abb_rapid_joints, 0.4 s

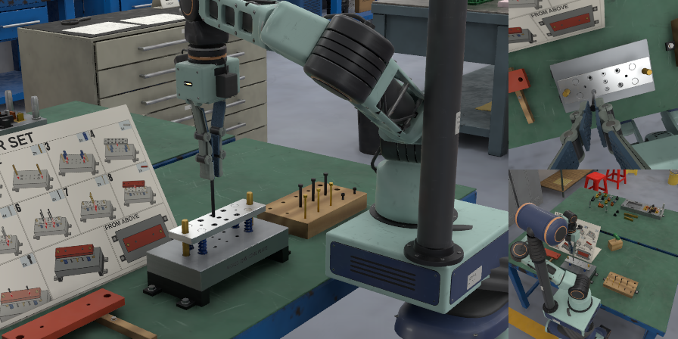R joints -107 63 -113 121 55 94 -21, 303 211 1035, 0 -1 -100, 0 -100 1, 8. Torso joints 320. Base. Camera -624 1220 1484, 60 -73 -32, -77 -63 -1
MoveAbsJ [-107.1,62.9,-113.3,120.8,54.7,93.7,-20.7], vmax, fine, tool0;
g_MoveTo 8.2;
Set_torso [320.3];
Set_base [0.0,0.0,0.0];

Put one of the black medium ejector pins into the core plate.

MoveAbsJ [-107.3,63.7,-111.2,123.0,56.5,91.5,-21.3], vmax, fine, tool0;
g_MoveTo 0.4;
Set_base [0.1,0.2,0.0];
